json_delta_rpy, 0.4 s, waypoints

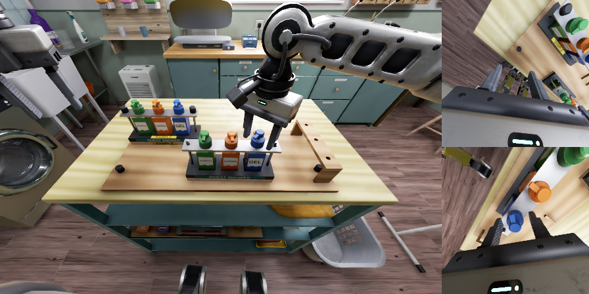R 395 -63 151, 0 0 -100, 59 81 0, 55. L 350 351 244, 0 0 -100, 56 -83 0, 56. Base. Head 5 46. Camera 120 7 396, 69 6 -72, 8 -100 0

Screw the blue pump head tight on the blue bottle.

{"right": {"position": {"x": -0.1, "y": -0.3, "z": -0.6}, "grip": 0.26}, "base": {"forward": -0.1, "left": 0.0, "turn_left": 0.0}}
